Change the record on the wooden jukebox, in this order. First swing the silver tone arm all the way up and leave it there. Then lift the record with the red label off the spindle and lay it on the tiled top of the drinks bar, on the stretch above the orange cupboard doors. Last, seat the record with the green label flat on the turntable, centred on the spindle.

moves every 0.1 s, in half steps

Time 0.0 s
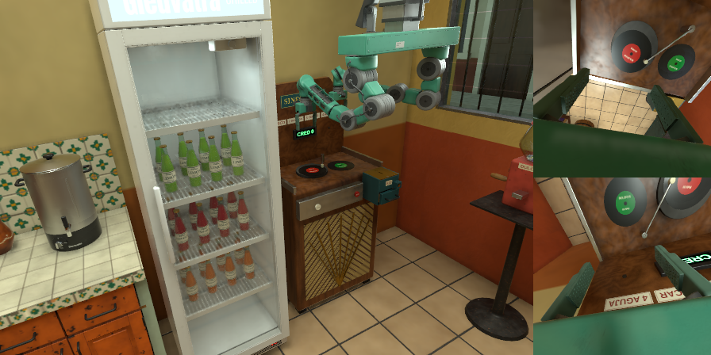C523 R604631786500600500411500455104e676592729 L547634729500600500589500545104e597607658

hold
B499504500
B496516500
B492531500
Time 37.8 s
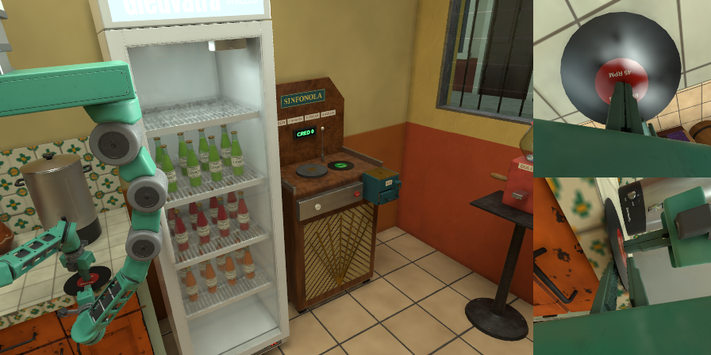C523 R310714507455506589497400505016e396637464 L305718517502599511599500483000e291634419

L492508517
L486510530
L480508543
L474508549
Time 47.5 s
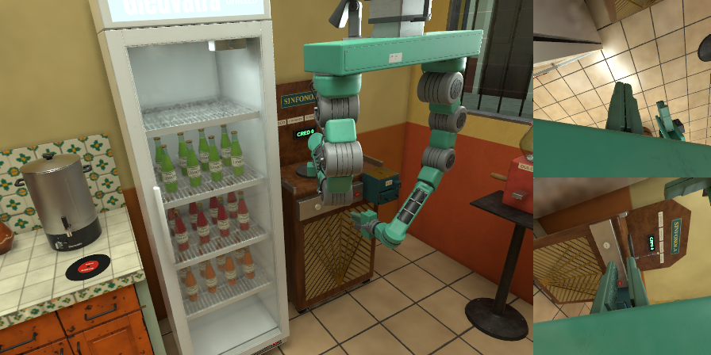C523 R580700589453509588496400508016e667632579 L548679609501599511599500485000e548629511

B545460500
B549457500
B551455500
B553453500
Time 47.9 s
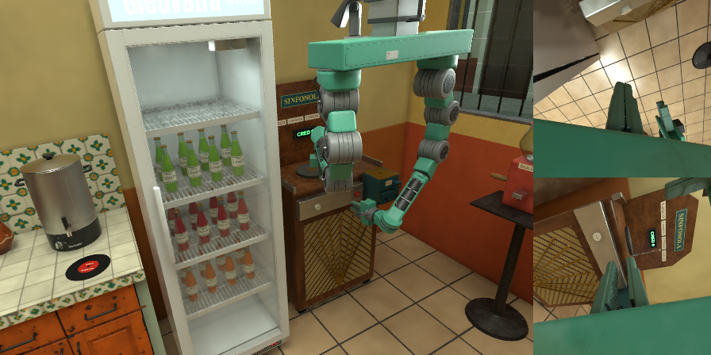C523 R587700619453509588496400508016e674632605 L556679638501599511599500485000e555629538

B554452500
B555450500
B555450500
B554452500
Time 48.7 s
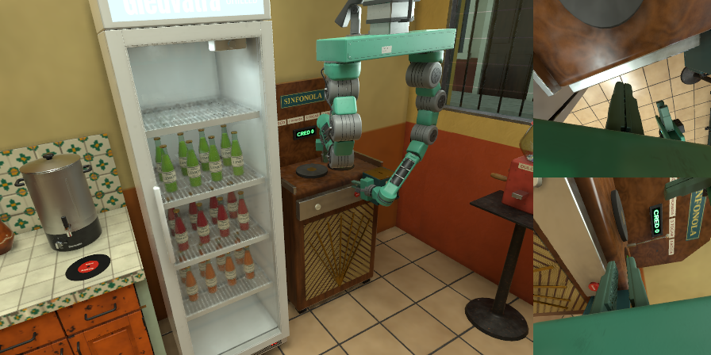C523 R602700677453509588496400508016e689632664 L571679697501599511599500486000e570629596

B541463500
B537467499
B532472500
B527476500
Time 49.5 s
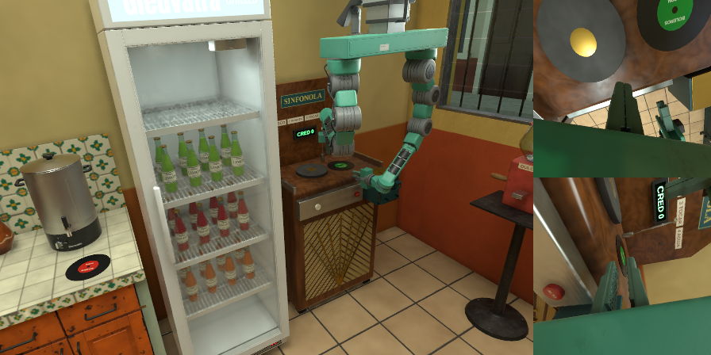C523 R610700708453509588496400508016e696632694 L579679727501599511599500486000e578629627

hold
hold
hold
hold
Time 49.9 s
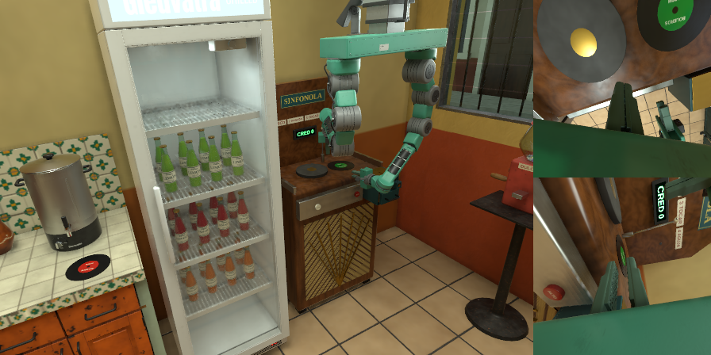C523 R609700708453509588496400508016e696632694 L578679727501599511599500485000e578629627

hold
R500502500 L509506511
R498504501 L521514527
R499510503 L541528552
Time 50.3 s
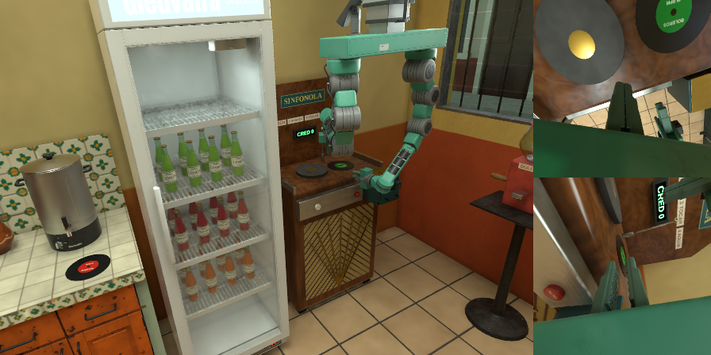C523 R609701708453509588496400508016e696632694 L580680729501599510599500486000e578629629

R498514504 L555538572500502500500
R499520505500502500500 L565546585
R497524507501502502500 L569548587
R494526506 L569548587
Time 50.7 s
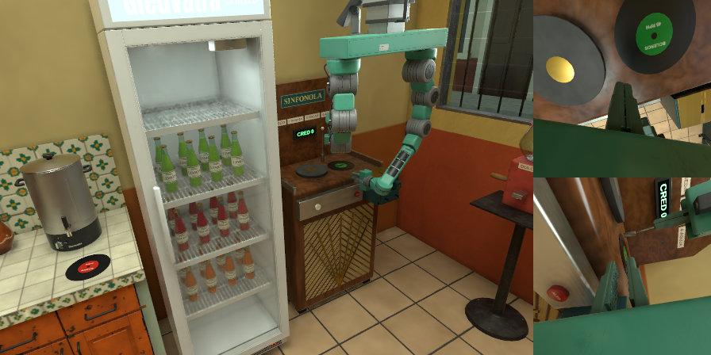C523 R609704709454508588496400507016e694633692 L591688744501600510599500485000e579630644

R492526507 L569550587
R493522509500502500500 L562556580502502499500
R495518510 L552562567
R495512510 L536570544
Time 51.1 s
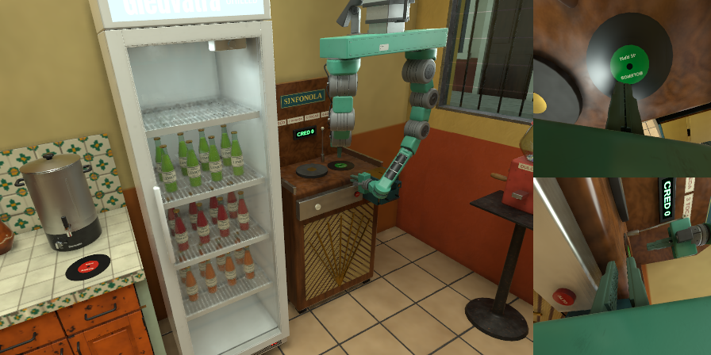C523 R608708710454507589497400507016e691635690 L602697758501600510599500484000e584627660

R496510512 L521570527
R496506509500500500500 L510562513
R496504505 L503550505
R498502504 L500530500
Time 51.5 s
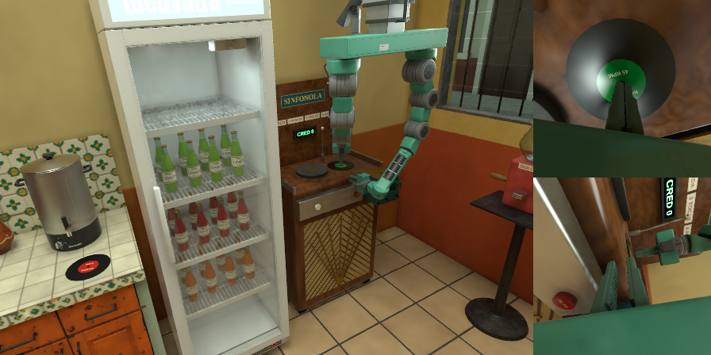C523 R607710712455507589497400507016e690635689 L606711763502599510599500484000e585626666

hold
hold
L500500500
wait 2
L500504500
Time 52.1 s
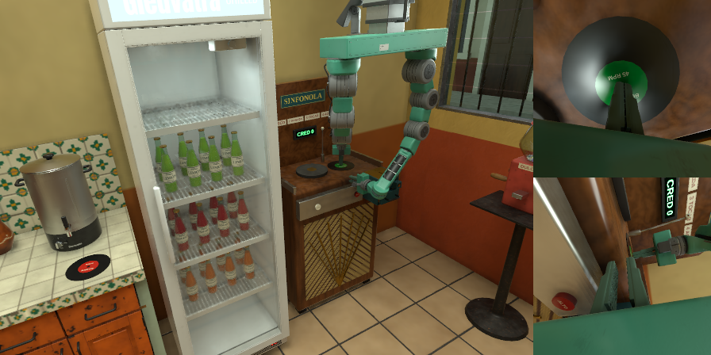C523 R607710712455507589497400507016e690635689 L606713763502599510599500484000e585627666

L500508500
L500510500
L500510493
L499508479
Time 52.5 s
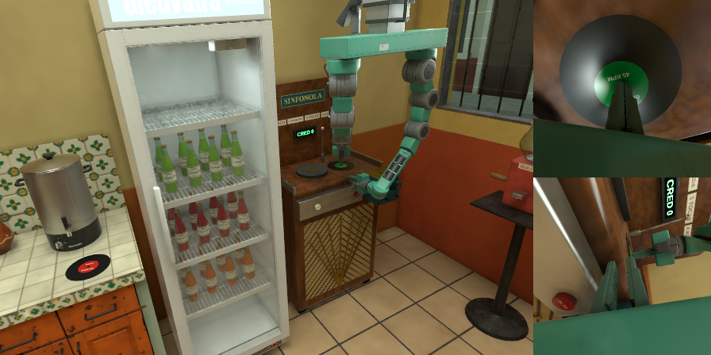C523 R607710712455507589497400507016e690635689 L606714763502599510599500484000e585627666

L496510458
L493512439
L493512427
L493514422
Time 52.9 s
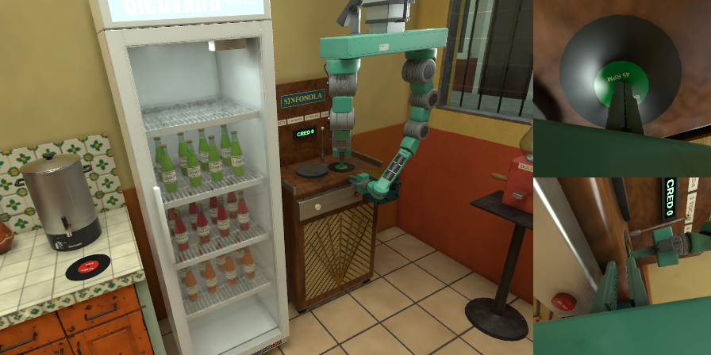C523 R607710713455507589497400507016e690635689 L605714754502599511599500484000e584630656

L492516421
L492516421
L491516419
L493516418
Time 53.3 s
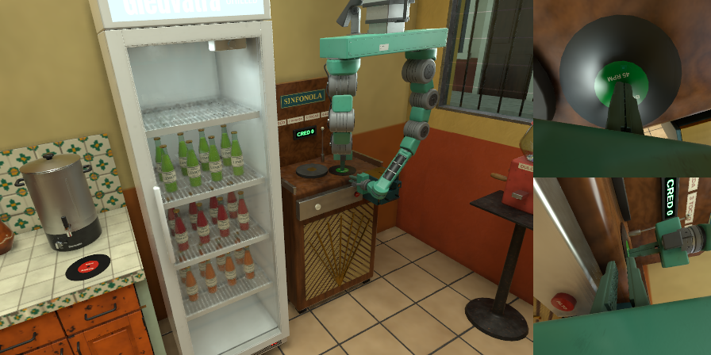C523 R607710713455507589497400507016e690635689 L604714741502599512599500484000e581633643

L493516418
L493518418
L491518424
L492518432
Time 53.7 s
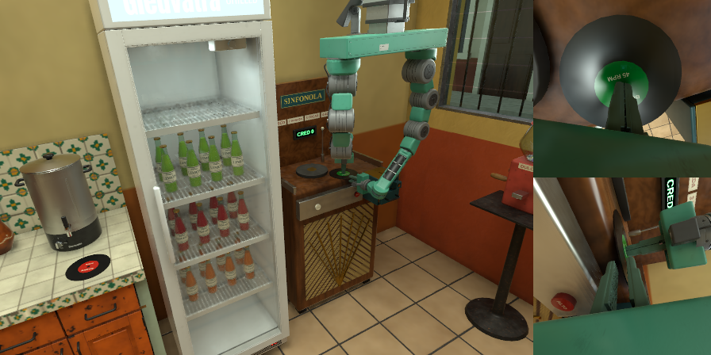C523 R607710713455507589497400507016e690635689 L603714728502599512599500484000e578634630

L495518449
hold
L498516480
hold
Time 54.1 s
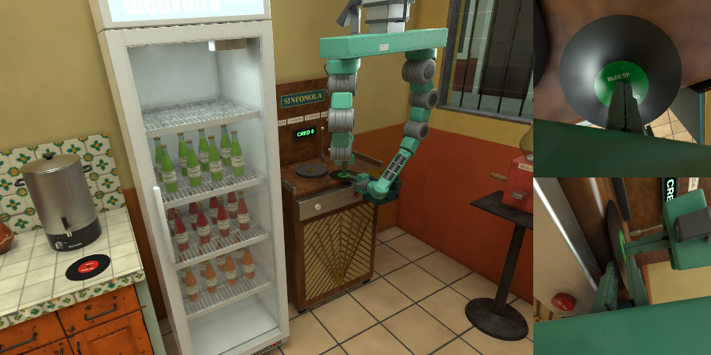C523 R607710713455507589497400507016e690635689 L602714723502599512599500484000e577634626

hold
R501500497500500500484 L497500488496494500538
L497476488493488500500
L499436491493476500500
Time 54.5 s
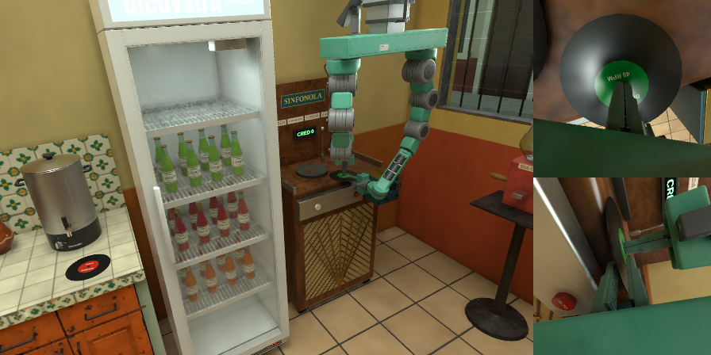C523 R607710712455507589497400507016e690635689 L602713721502600509599500487000e577634626

L496400498492468498500
L481394492490462499500
L457408484487460498500
L426438474487458498500
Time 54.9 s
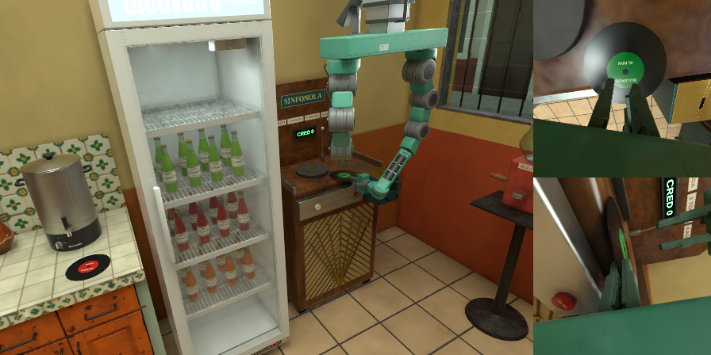C523 R607710712455507589497400507004e690635689 L599694720501600504599498511030e577632625

R499500498 L401468466487458498500
R499488498 L385488460487460498500
R499472498 L387494460488462500500
R500450500 L410496467490470499500
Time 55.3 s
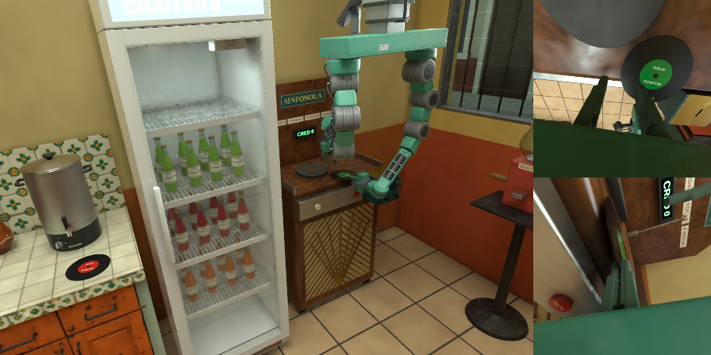C523 R607707712455507589497400506001e692635690 L579690713503600497593499537044e578631621

R497432502 L438496479493480500500
R474432504 L466498490496490500500
R446446504
R414470505500500500500
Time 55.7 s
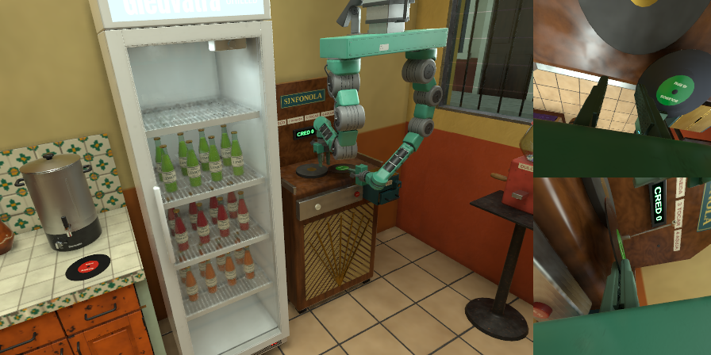C523 R603696713455508589497400507001e697632692 L570689710504600494589499545044e579630620

R394490506499500498500
R386502508497500499500
R386506508497500499500
R393508508496500498500
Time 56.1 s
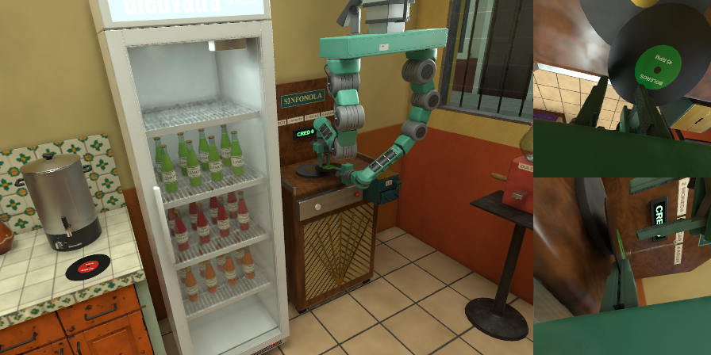C523 R582694714455508589496400508001e683634684 L570689710503600493589500545044e579630620

R404510507
R432516503
R462522502
R487526501
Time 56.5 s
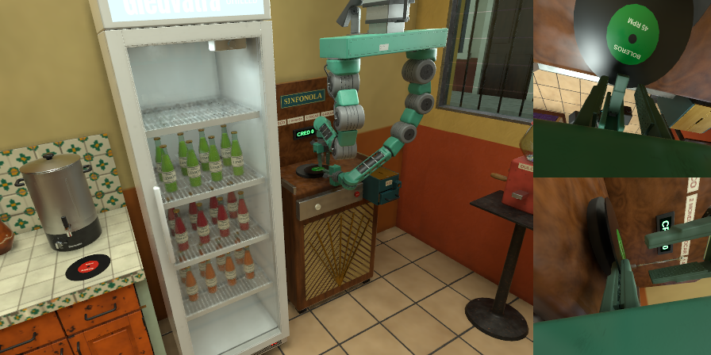C523 R568696715456510589495400509001e669634680 L570689710503600493589500545044e579630620

R496522500
R500514500
R500506500
R500502500
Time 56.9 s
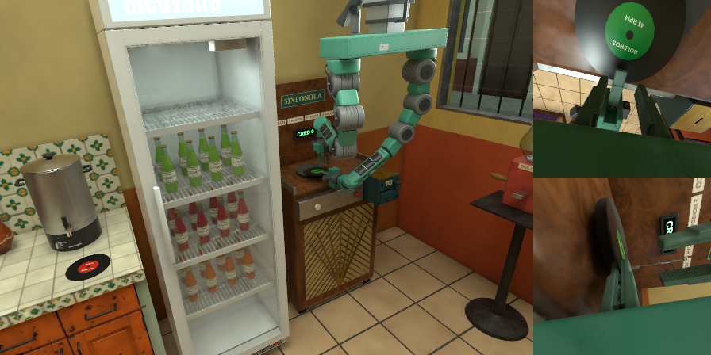C523 R567700715455510589495401509001e666634679 L570689710503600493589500545044e579630620

hold
hold
R500500500498500501510
hold
hold
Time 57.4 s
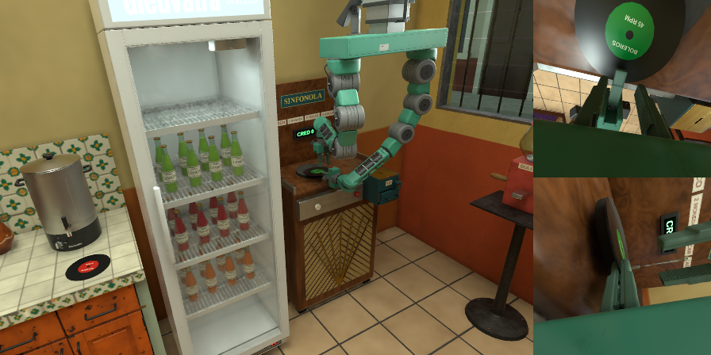C523 R567700715455510589496401509001e666634679 L570690710503600494589500545044e579630620

hold
hold
hold
R500504500
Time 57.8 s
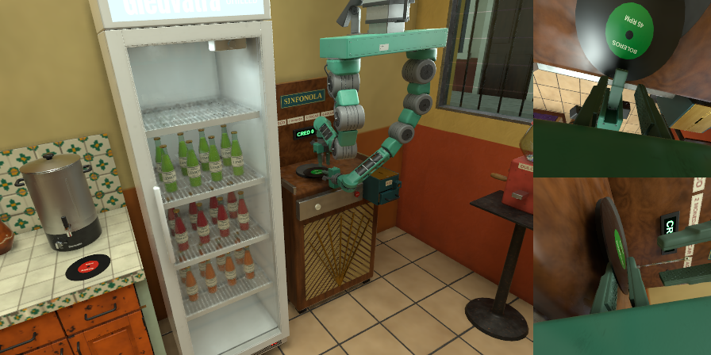C523 R567700715455510589496401510016e666634679 L570690710503600493589500545044e579630620

R500508500
R501514497
R501516497
R504514488 L501506495
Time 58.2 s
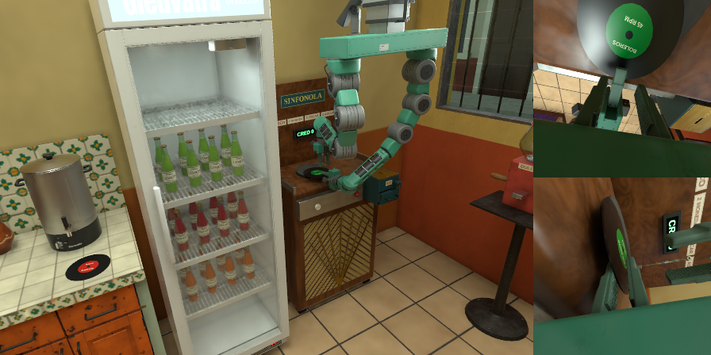C523 R567703715455510589496401509016e664634679 L570690710503600493589500545044e579630620

R512508474 L505516485
R522504459 L512534469
R527500449 L517552455
R532494437 L518560452
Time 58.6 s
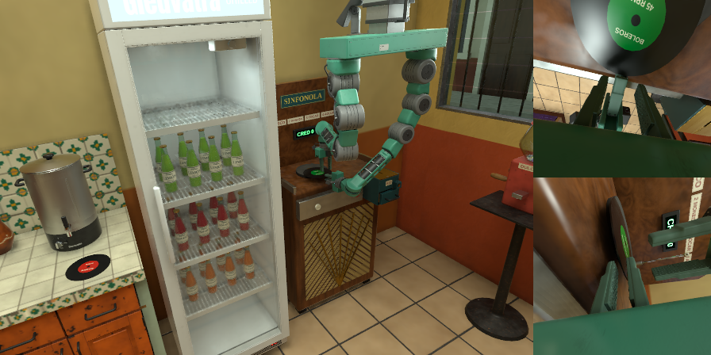C523 R571703707455510589496401509016e665634678 L573697704503600493589500545044e579631615

R539488421 L512554465
R538486424 L507542484
R532488441 L502534496
R521490464 L500524500
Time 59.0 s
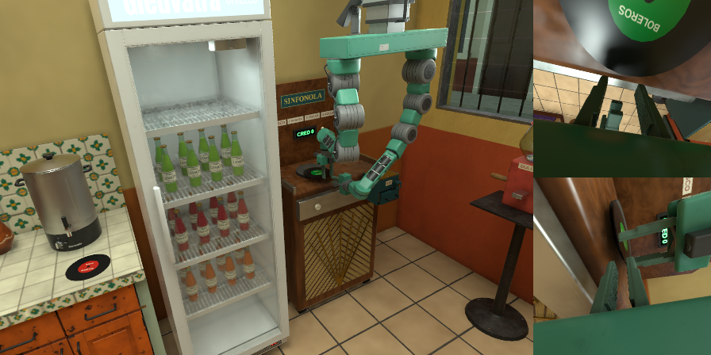C523 R578701694455511589496401510016e669634676 L574705701503600493589500545044e579631611

R509494483 L500512500
L500504500
hold
hold
L496500512
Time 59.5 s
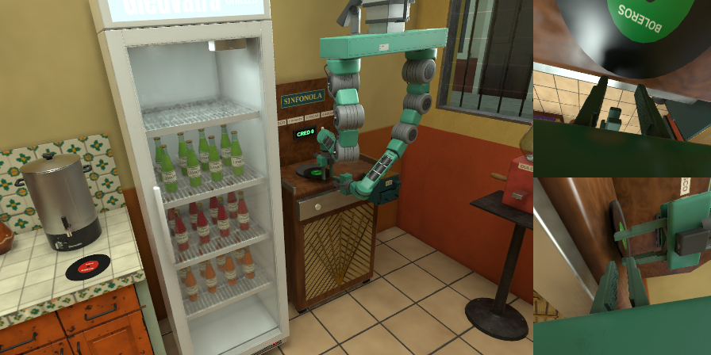C523 R579701693455510589496401510016e669634676 L574706701503600494589500545044e579631611

L490500522
L484498535
L481498539
L481500542
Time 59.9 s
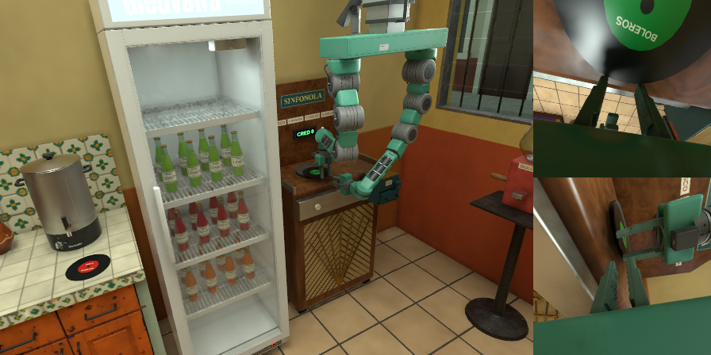C523 R579701693455510589496401510016e669634676 L571706706504600493589500545044e579632617

L481500542
L483500541
L483498541
L483498538
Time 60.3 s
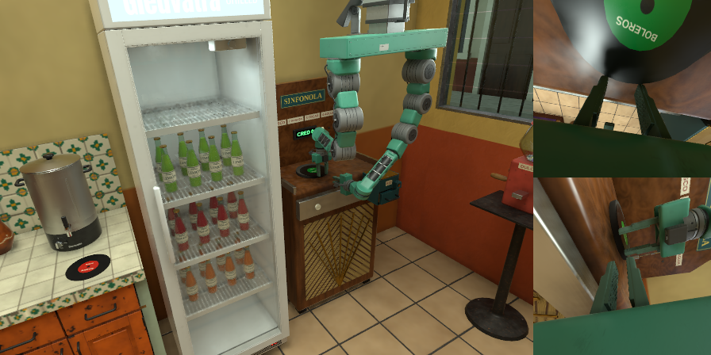C523 R579701693455510589496401510016e669634676 L568706714504600493589500545044e578633625

L485498533
L491500520
hold
hold
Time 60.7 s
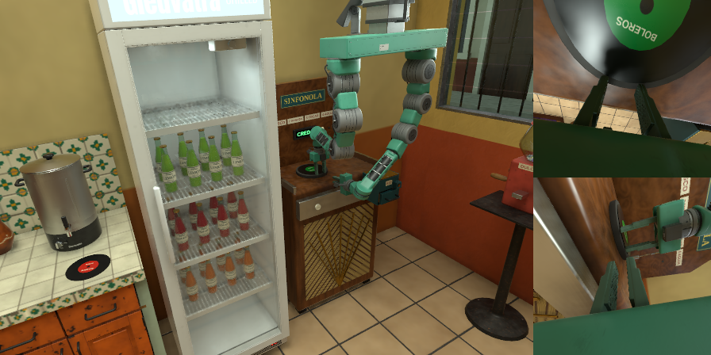C523 R579701693455510589496401510016e669634676 L566706718503600493589500545044e578634629

hold
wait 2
L502502499
hold
hold
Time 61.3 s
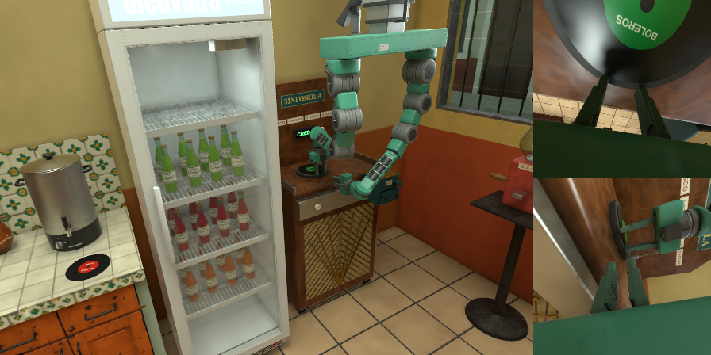C523 R579701693455510589496401510016e669634676 L566706718503600494589500545044e578634629

hold
R499496498500500500540 L501484497
R501488497500500500540 L501464495501500502500
R504476491500500500540 L498432501507500503500
R507466489500500500540 L496406512510500505500
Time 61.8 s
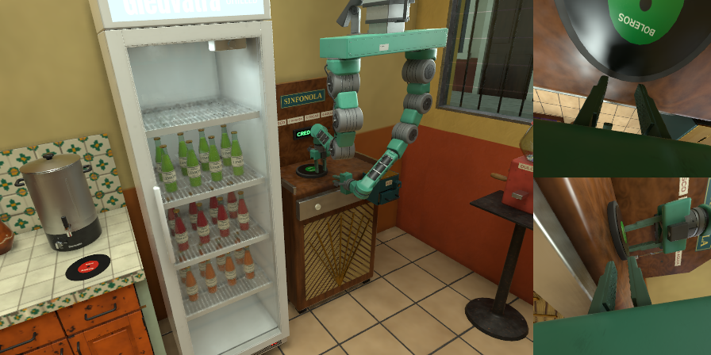C523 R579699692455510589496401510019e670634676 L566702718503600494589500545044e578633627

R506460487500500500537 L490390522513500506500
R505462490e513500506 L488392523514500508500e501480497
R505470492e514496508 L489416521513500506500
R502480492e509496504 L492442514508500505500e499490498
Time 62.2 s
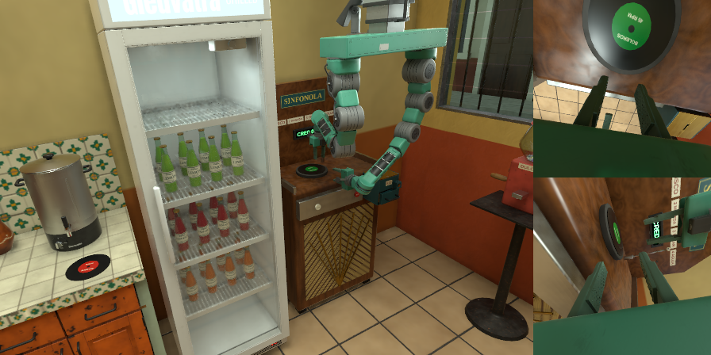C523 R580691690455511589496401510058e674634678 L564680722498600505589500545044e578630626

R502492496e504498502 L497472507504500502500e499498503
R502496499
hold
hold
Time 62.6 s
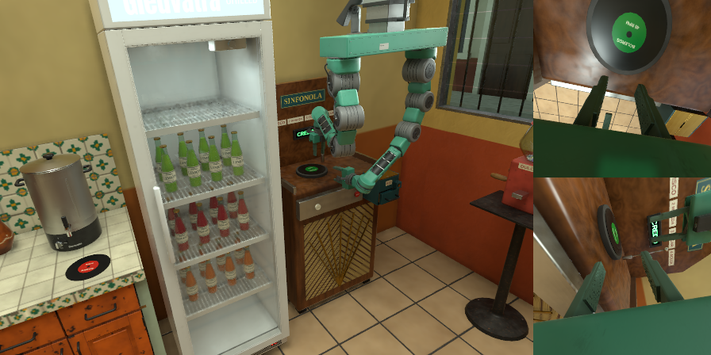C523 R580690689455511589496401510060e675633679 L564676723497600506589500545044e578629626

hold
hold
hold
L498500501
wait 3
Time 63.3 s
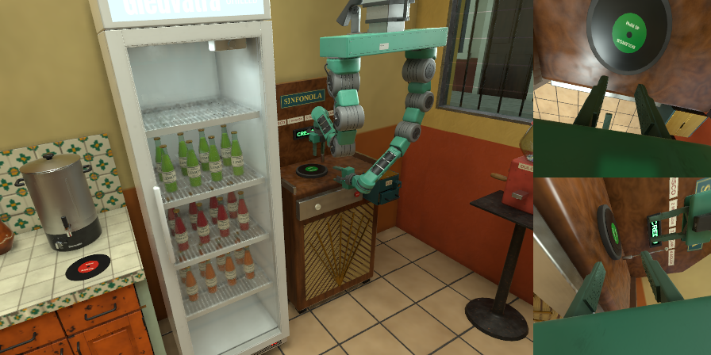C523 R580690689455511589496401510060e675633679 L564676723497600506589500545044e578629627

hold
hold
hold
hold
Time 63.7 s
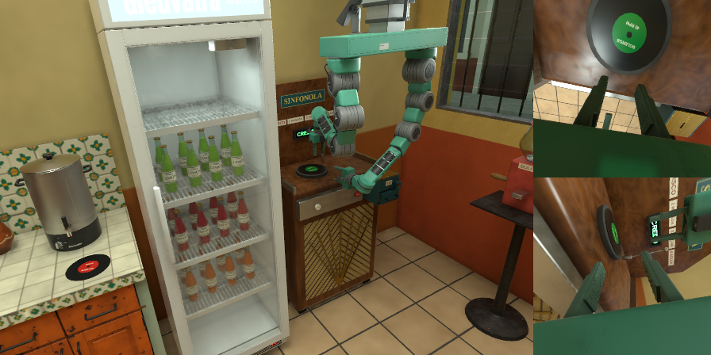C523 R580690689455511589496401510060e675633679 L564676723497600506589500545044e578629626

hold
hold
hold
hold
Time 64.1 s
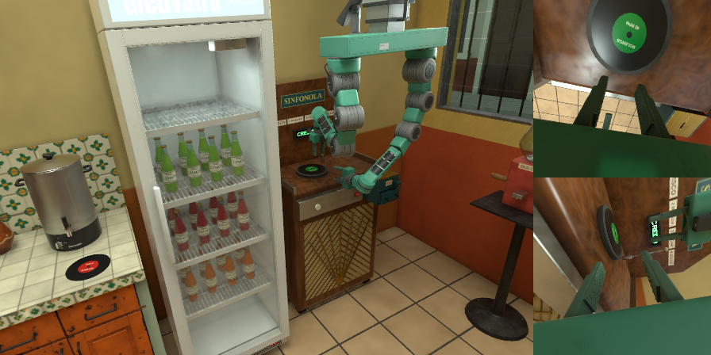C523 R580690689455511589496401510060e675633679 L564676723497600506589500545044e578629626

done
